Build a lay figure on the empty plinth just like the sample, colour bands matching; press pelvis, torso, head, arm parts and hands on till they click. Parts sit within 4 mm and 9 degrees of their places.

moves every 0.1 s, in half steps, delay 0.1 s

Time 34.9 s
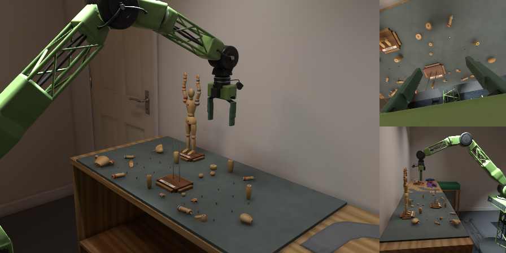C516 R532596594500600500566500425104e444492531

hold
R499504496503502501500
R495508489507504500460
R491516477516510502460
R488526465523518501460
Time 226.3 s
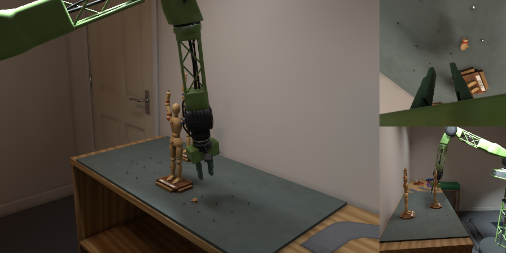C516 R517642560513598517411519459033e483469535

R493514486491508501500
R493514486491508501500
R494514485491508501500
R495514486491508501500
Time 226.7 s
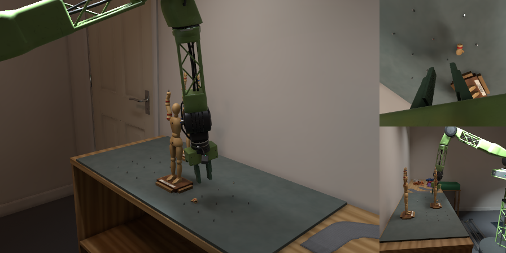C516 R515645557513599510408515463033e483471537

R493514486489508502500
R490514485491508504500
R491514487491508504500
R484520477485514506500
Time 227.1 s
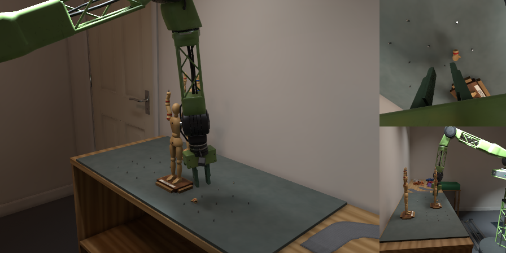C516 R513648553511599502406512468033e483473539

R470532463476522511500
R466532465477520513500
R478522479486512507500
R490510490
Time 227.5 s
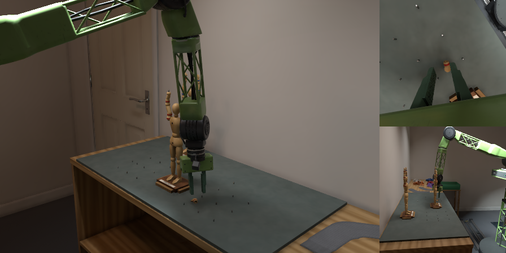C516 R508654547504599487402501480033e483479542

R497504495498502501500
hold
hold
R498502501
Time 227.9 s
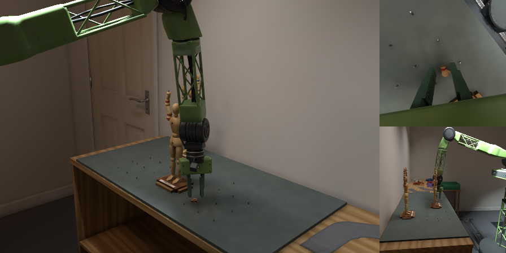C516 R507655546503599486402500481033e484479542

R500512500
R502522499500500500489
R502532499
R502536499
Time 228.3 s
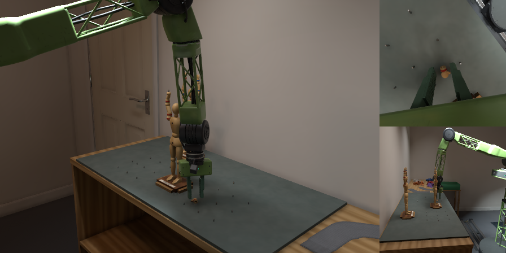C516 R507658546503599486402500481023e485483543

R500528500
R500516500
hold
R500502500
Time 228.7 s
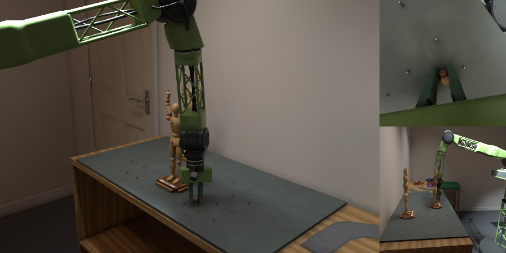C516 R507663546503599486402500481022e486487543

hold
R500502500500500500490
R500502500500500500478
hold
hold
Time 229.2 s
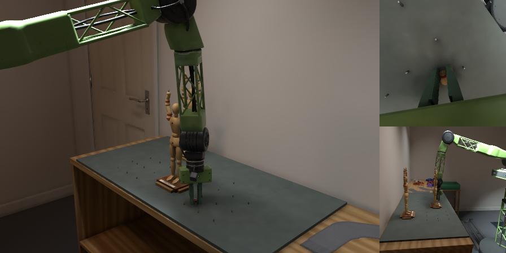C516 R507663546503599486402500481014e486487543

R500498500
R501494502
R500488500
R498480497497496499500
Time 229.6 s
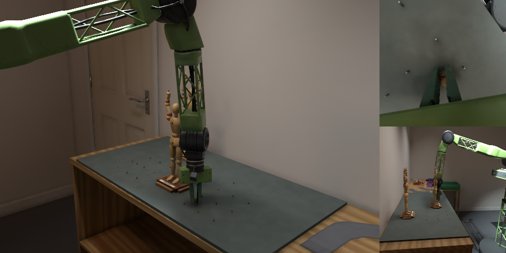C516 R508662546503599486402500481013e486486543

R492476496497490499500
R486476493496486498500
R480480489496482498500
R475486488494476499500
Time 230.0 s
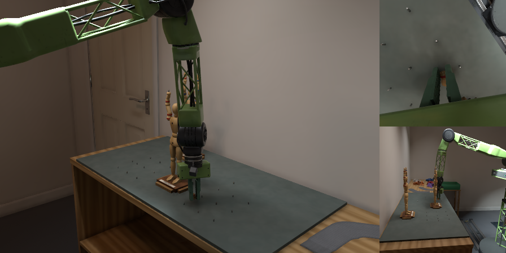C516 R505658545505599484404501473013e483481544

R471492486494474499500
R468498485497474499500
R468500485498474501500
R468502485499476503500
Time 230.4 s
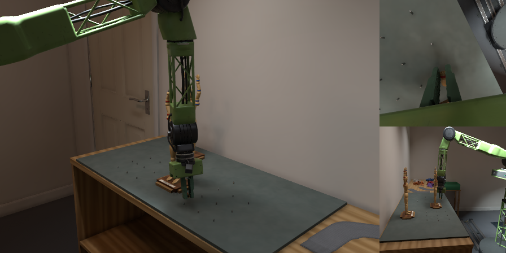C516 R499656542509598483411500455013e481479545

R468504488502476503500
R471508489502476503500
R472512490502478503500
R477518494502484503500
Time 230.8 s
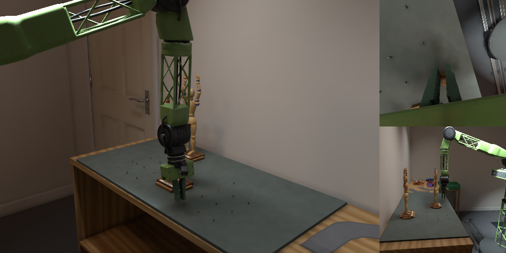C516 R493657539510598485420499440013e482480545

R482520495502488503500
R491516497502492503500
R496512498
hold
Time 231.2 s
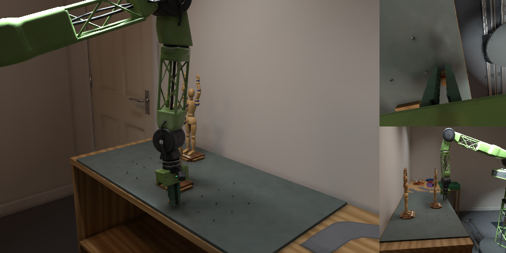C516 R489661538509599488425498434013e483483545

hold
hold
R502502499
R500504500
R500506500
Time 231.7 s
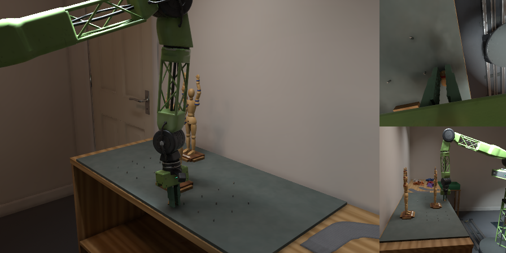C516 R489662538509599488425498434013e483484545

R500506500
R500508500
hold
hold
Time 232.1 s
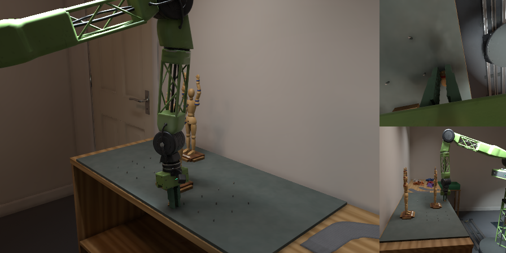C516 R489663538509599488425498434013e484485546

hold
R500500500502500499513
hold
hold
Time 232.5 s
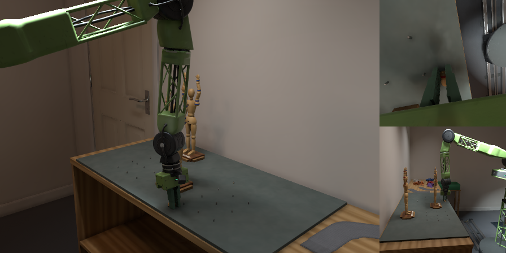C516 R489663538509599488425499434020e484485545

hold
hold
R500496500
R501488502497500499500
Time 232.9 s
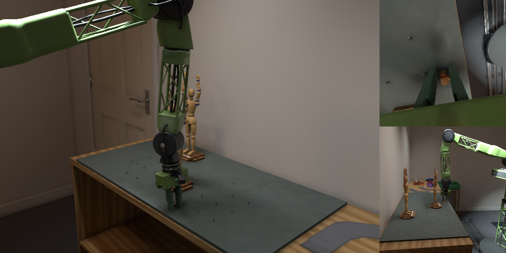C516 R489663538509599489425499434026e483484545

R502480503494500495500
R502474503488500486506
R506470501480500475500
R509470499470500467500
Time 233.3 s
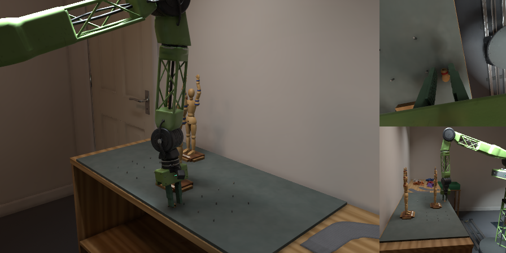C516 R490658539516597482425501434030e478481551

R508472494460500462500
R503476491454500461500
R497482492458500466500
R497488495466500475500
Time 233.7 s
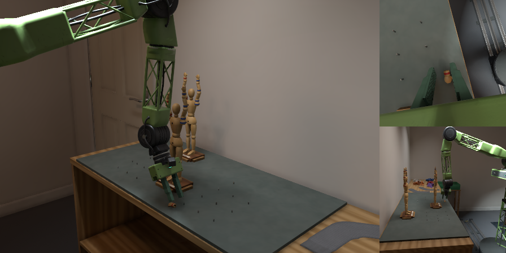C516 R491653537540581457425502433032e468487569

R498496497480500485500
R499502498489500491500
hold
hold
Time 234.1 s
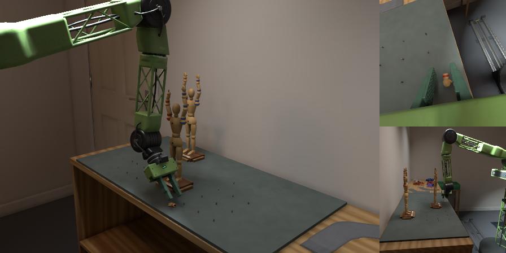C516 R491652537548570447425500433032e465492574

R500500500
hold
R500504500
R500512500500502500500
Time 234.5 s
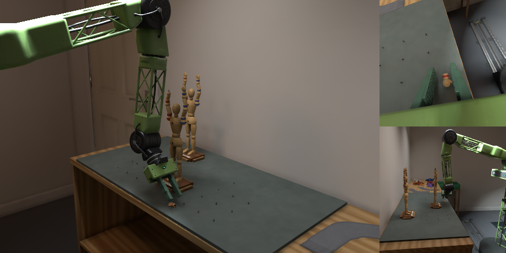C516 R491652537548570447426500433032e464493574

R500524500498506501490
R500534500497506499500
R499536498499506498500
R500526500
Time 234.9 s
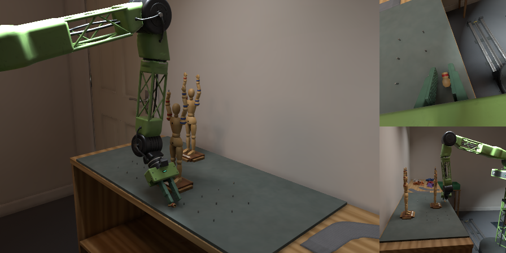C516 R491658537546569444423500436022e465500575

R500512500500502500478
hold
R500502500
hold
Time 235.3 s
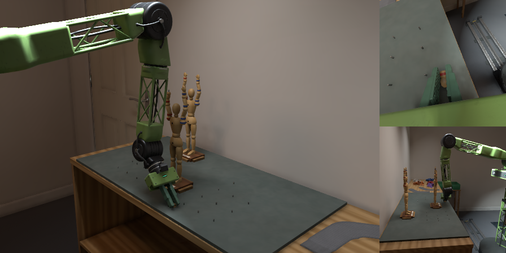C516 R491660537545569444422500437014e466501576

R500500500
R500494500
R501482502502498503500
R502462503508496509500
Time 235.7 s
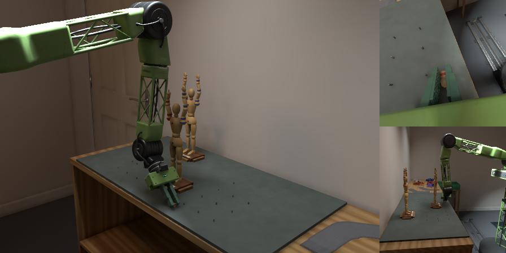C516 R491659537545570444423500437014e466499575

R502446506517492515500
R502432513526488524500
R498422516532486529500
R495414518534482532500
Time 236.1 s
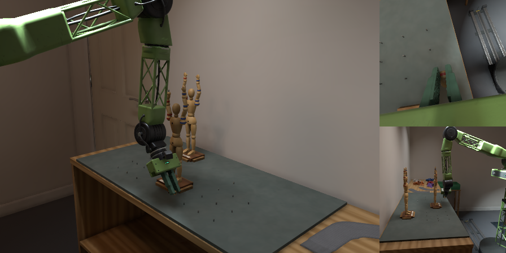C516 R491645539537584461428500430014e467476564

R490410521538480535500
R489404527539476536500
R489396529540472538500
R486388533540466538500
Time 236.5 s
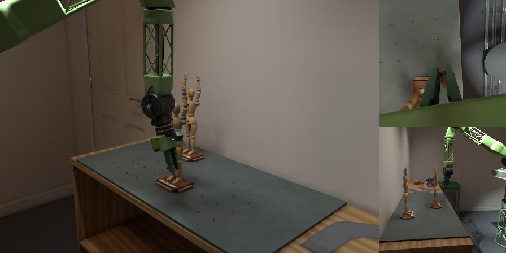C516 R489624545518598491441504419014e466447543

R484382537539460536500
R485378542536456536500
R483378543531450535500
R484380545524446532500
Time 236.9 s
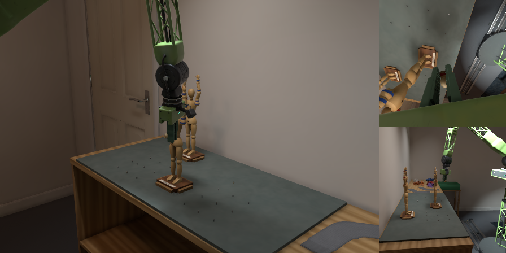C516 R485598553491598518468514406014e460426525

R485384549517442529500
R483388553510436529500
R483394557504432527500
R487404562498432526500
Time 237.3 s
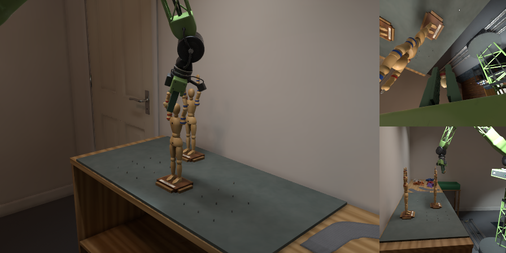C516 R482574564464592515510520402014e452418524

R490416567490430524500
R493430572481430522500
R492448578475432520500
R495472578469438519500
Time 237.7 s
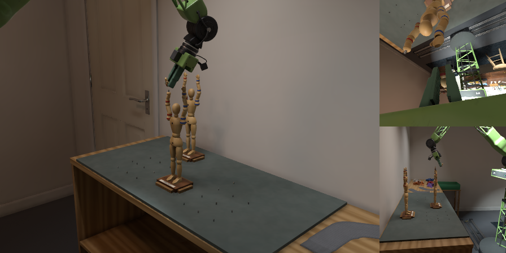C516 R480558579450585482554514417014e447423540

R497500574462444519500
R499522563459452518500
R500534546462462516500
R499534530469472511500
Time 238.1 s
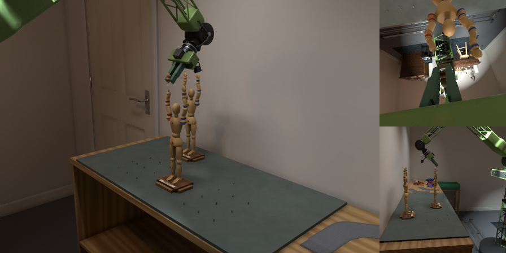C516 R479560592453568443579503439014e446445564

R498528516480484506500
R500520507491492504500
R500510500497498502500
hold
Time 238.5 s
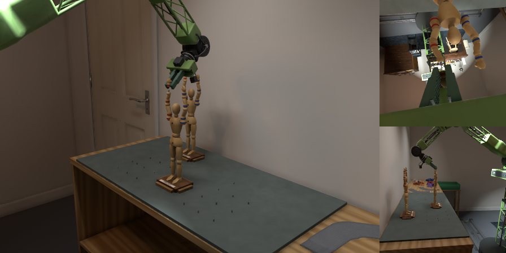C516 R480565594456560434583500445014e447453571

hold
hold
R500502500
R500506500500498500500
R501510502499496498500
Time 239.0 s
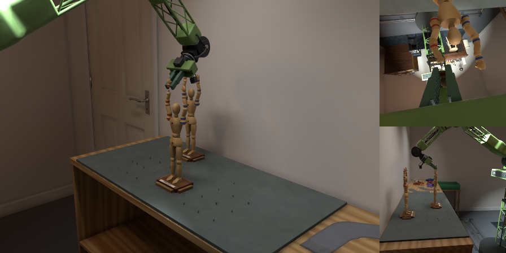C516 R479565594456560434583500445014e447454571

R499510503
R500510500
R501512497
R500512500
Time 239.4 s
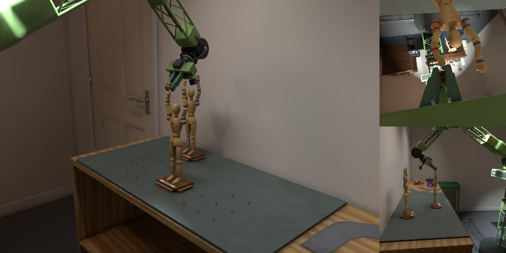C516 R479567594457560433584499446014e447455572

R498512501
R500510500502500499500
R502510499
R500510500
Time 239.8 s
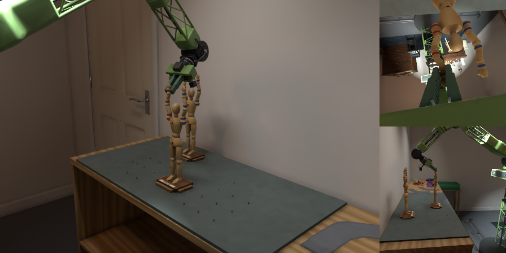C516 R479569594457560433584499446014e447456572

R501510502
hold
R500500500500500500500
hold
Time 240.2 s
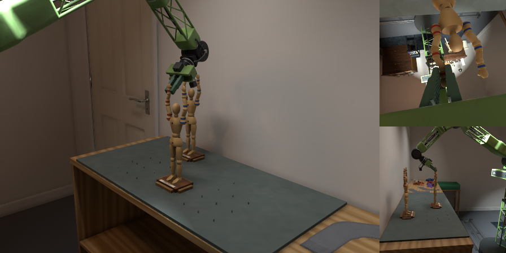C516 R479570594457560433584499446014e447456572

hold
hold
hold
hold
hold
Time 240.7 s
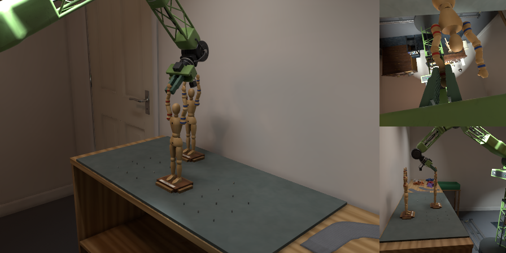C516 R479570594457560433584499446014e447456572

R500498500500500500510
R500498500500500500508
hold
hold
hold
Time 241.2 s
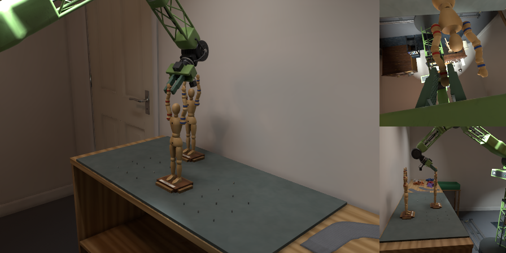C516 R479569594457560433584499446022e447456572

R502498503
R506492508
R510480515
R513464520
R517444525
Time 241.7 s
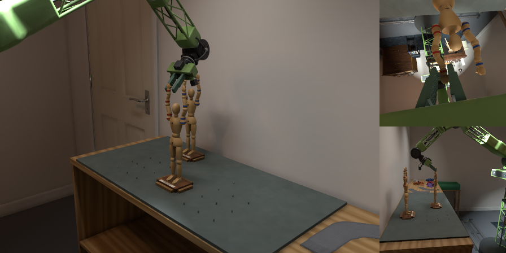C516 R481566597457560433584499446022e447456572

R520426530499500503540
R520410533498500501540
R520404533500500500540
R517412529500500500540
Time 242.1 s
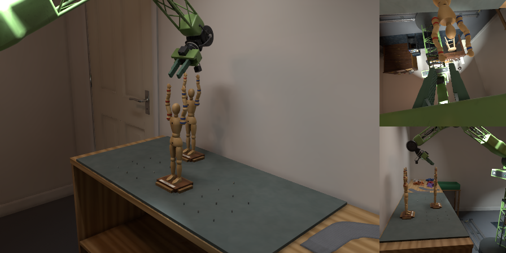C516 R485549603457560433584500446040e445453572

R516428523500500500540
R511450517500500500540
R507468510500500500528
R503484505
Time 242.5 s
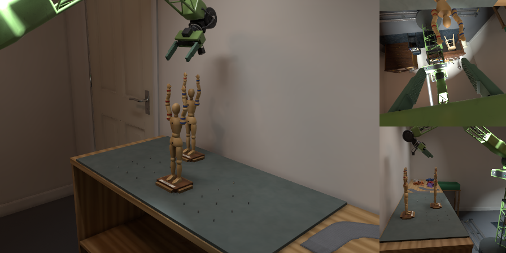C516 R488535608457561433584500446098e444451571

hold
hold
hold
hold
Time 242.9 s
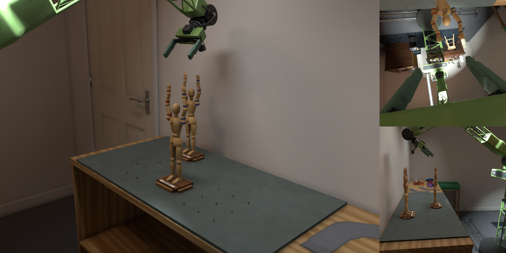C516 R488534608457561433584500446104e444451572

hold
hold
hold
hold
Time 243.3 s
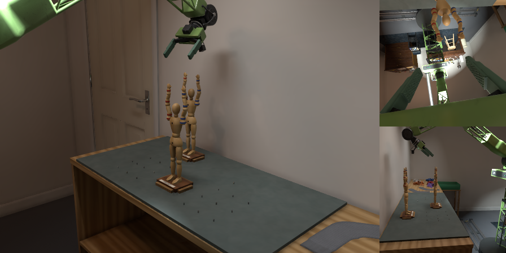C516 R488534608457561433584500446104e444451572

hold
hold
hold
hold
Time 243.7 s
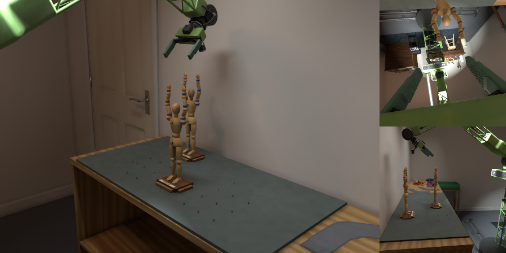C516 R488534608457561433584500446104e444451572

done
